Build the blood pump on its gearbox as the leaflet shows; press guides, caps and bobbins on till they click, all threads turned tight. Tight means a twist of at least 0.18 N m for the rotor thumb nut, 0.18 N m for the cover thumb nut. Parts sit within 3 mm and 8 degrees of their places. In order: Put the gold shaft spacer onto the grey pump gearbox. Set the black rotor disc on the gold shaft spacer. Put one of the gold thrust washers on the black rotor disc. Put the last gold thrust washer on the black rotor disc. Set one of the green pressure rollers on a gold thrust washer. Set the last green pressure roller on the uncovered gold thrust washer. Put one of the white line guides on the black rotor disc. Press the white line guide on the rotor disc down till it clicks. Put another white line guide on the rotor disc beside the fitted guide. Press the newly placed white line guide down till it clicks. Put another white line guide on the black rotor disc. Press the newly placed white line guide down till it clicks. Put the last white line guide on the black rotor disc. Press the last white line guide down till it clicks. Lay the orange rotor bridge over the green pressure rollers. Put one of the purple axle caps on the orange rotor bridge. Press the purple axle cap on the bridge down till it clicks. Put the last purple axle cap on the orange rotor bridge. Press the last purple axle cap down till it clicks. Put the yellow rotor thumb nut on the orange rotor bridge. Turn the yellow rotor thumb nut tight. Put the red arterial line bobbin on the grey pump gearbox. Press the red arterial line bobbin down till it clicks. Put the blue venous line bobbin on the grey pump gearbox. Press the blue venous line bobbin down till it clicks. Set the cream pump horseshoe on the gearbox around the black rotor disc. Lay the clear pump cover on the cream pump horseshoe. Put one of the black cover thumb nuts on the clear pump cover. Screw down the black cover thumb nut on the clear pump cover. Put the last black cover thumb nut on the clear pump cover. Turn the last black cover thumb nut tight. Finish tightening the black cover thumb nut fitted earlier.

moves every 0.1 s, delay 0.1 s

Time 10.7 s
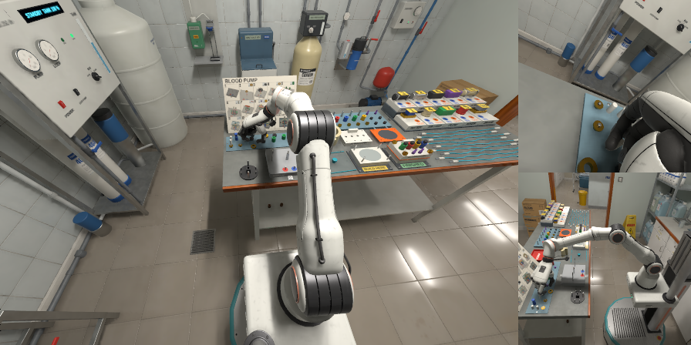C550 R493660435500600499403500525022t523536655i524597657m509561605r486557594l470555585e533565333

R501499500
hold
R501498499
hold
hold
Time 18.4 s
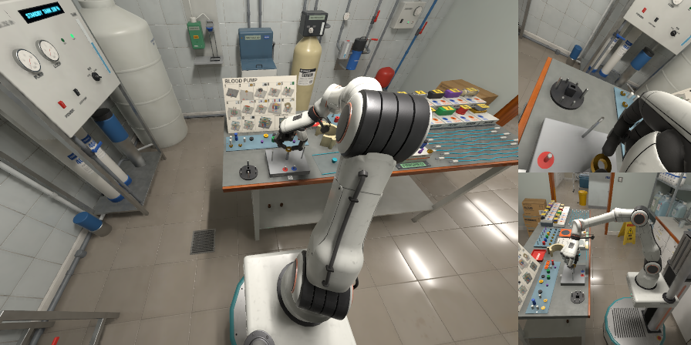C550 R537642402501600500404501528011t525543655i525586657m509564589r485561579l469559572e547540303

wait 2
R500501499499500500500
R501504499
R501505500
R501505500499500500500
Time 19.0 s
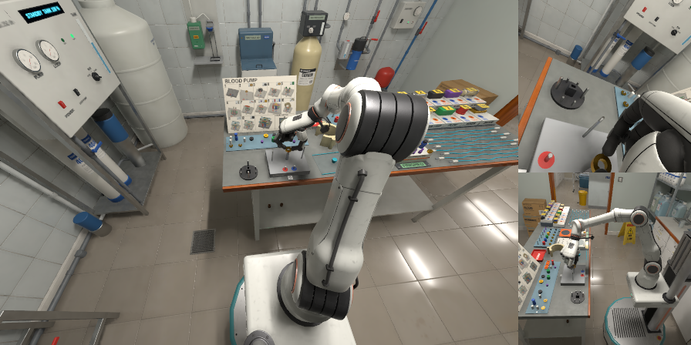C550 R537643402501600499404501528011t525543655i525586657m509564589r485561579l469559572e547540305

R500504499
R500505499
R500504499500500500500
R500504500
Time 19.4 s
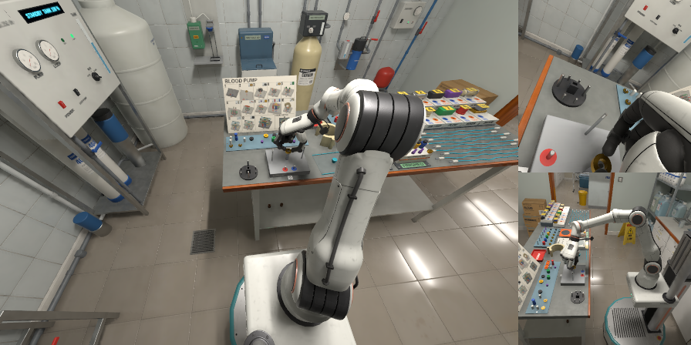C550 R537646402501600498404501528011t525543655i525586657m509564589r485561579l469559572e547541306

R500504499
R500505499
R500505499
R500505499
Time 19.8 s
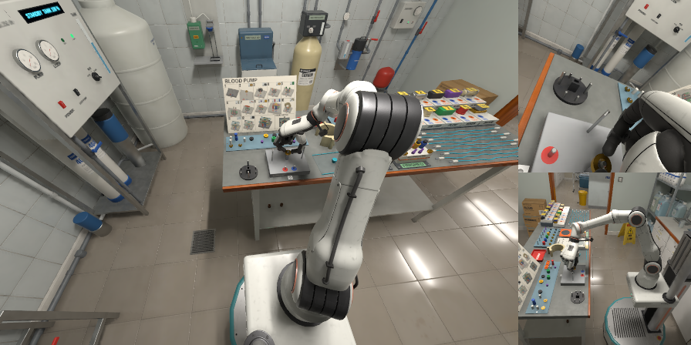C550 R537648402501600497404501528011t525543655i525586657m509564589r485561579l469559572e547542307

R500504499
R501504499
R501504499
R500504499
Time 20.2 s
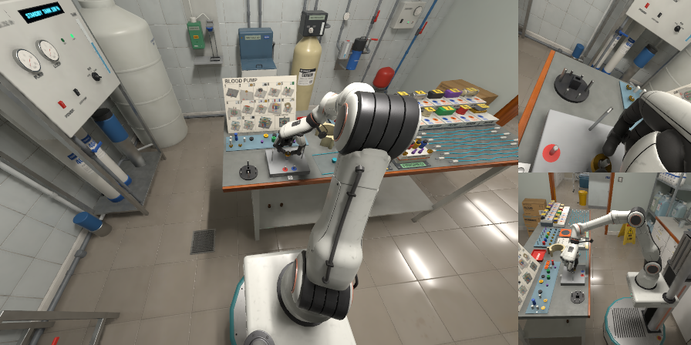C550 R537651402501600497404501528011t525543655i525586657m509564589r485561579l469559572e548542308

R500504499
R500505499
R500505499
R500505499
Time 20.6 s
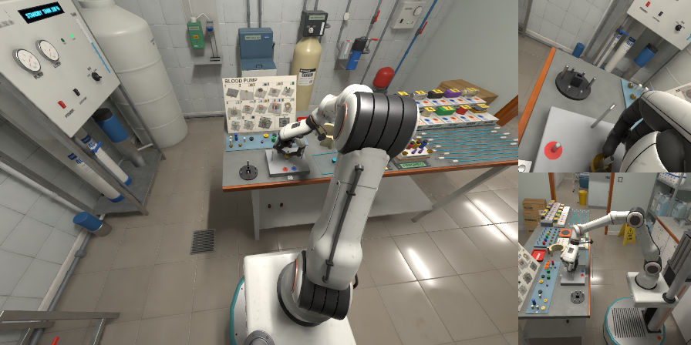C550 R537653402501600497404501528011t525543655i525586657m509564589r485561579l469559572e548543309

R500504499
R500504499
R500504499
R500504499
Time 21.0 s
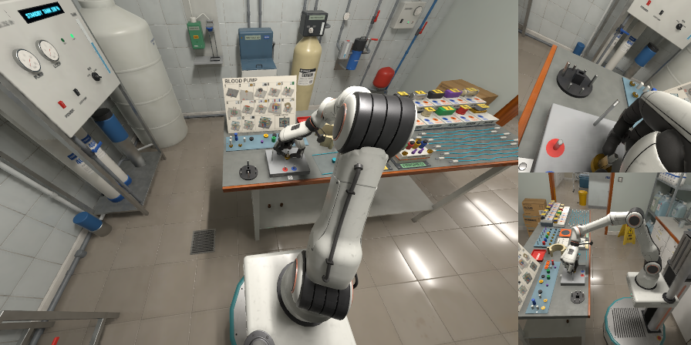C550 R537655402501600497404501528011t525543655i525586657m509564589r485561579l469559572e548543310

R500505499
R500505499
R500504499
R500504499
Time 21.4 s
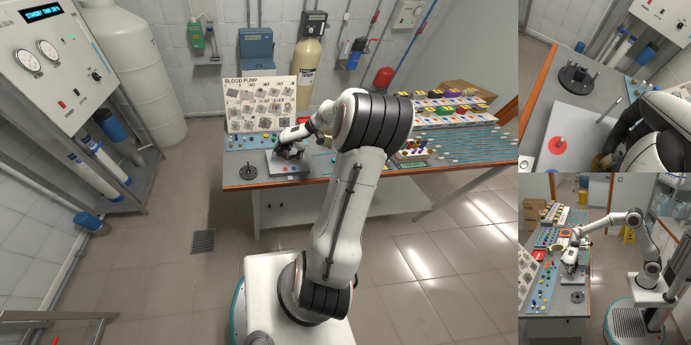C550 R537658402501600497404501528011t525543655i525586657m509564589r485561579l469559572e548544311

R500505499
R500505499
hold
R500499499
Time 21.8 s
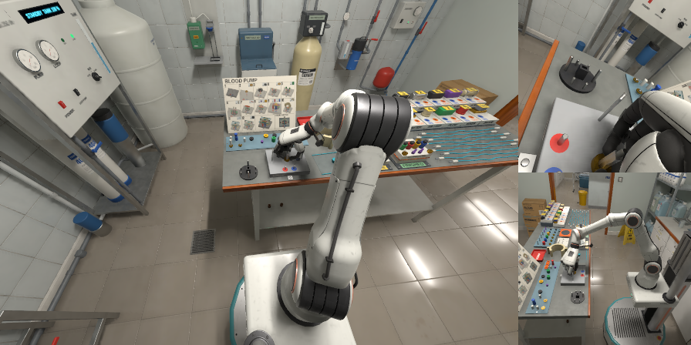C550 R537660402501600498404501528011t525543655i525586656m509564589r485561579l469559572e549545311

hold
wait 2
Rt501506498i500496499
hold
Rt500503499i500498500
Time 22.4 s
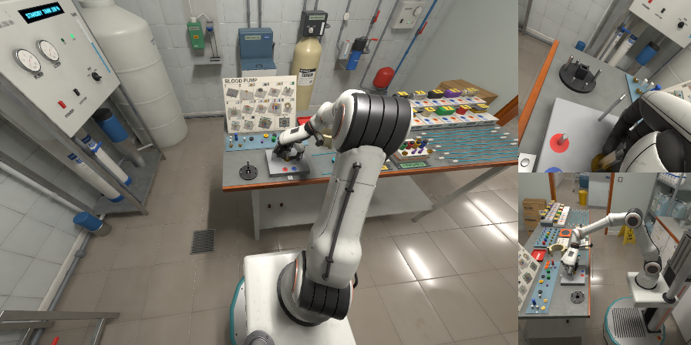C550 R537660402501600497404501528011t525543655i525586657m509564589r485561579l469559572e549544311

R500498499t500499500i501500500
Ri500501500
Rt500498500i500502499
Rt500496500i499506500m500499502r500499502l500499502
